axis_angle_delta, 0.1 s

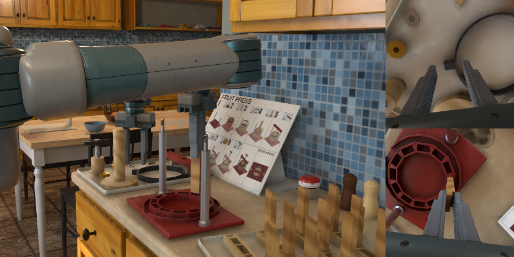R 619 76 153, 0 0 -100, 90 44 0, 13. L 597 434 53, 0 0 -100, 70 -71 0, 46. Base. Camera -26 -955 443, 51 84 -18, 85 -52 1

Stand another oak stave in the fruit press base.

right position: -0.1 -0.3 -0.5; rotation: 0.76 -0.65 0.00 0.9; gripper: 0.1
left position: 0.0 0.0 0.0
base: 0.0 0.0 0.0
